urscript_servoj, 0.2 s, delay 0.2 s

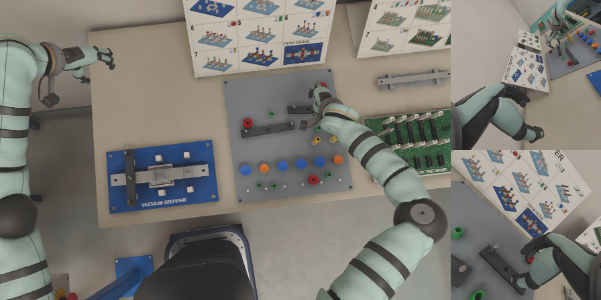R joints 71 76 -90 83 74 -37 62, 572 -429 62, 0 0 -100, 99 -15 0, 38, tips 13 14 104, 20 65 106, 5 65 105. L joints 91 31 -43 35 118 -95 -12, 662 121 296, 0 0 -100, -49 87 0, 50, tips 13 -8 105, 20 -71 106, 5 -71 106. Torso joints 299. Base. Camera 308 -125 1042, 17 -2 -99, -15 -99 0
servoj([1.2307, 1.3230, -1.5757, 1.4466, 1.2939, -0.6525, 1.0761]) # right
rq_move(134) # right
set_thumb([0.013, 0.014, 0.104]) # right
set_index([0.020, 0.065, 0.106]) # right
set_middle([0.005, 0.065, 0.105]) # right
servoj([1.5895, 0.5445, -0.7497, 0.6192, 2.0639, -1.6516, -0.2094]) # left
rq_move(97) # left
set_thumb([0.013, -0.008, 0.105]) # left
set_index([0.020, -0.071, 0.106]) # left
set_middle([0.005, -0.071, 0.106]) # left
set_torso([0.299])
set_base([0.000, 0.000, 0.0000])

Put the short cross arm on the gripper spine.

servoj([1.2241, 1.3172, -1.5754, 1.4395, 1.2798, -0.6482, 1.0824]) # right
rq_move(133) # right
set_index([0.020, -0.071, 0.105]) # left
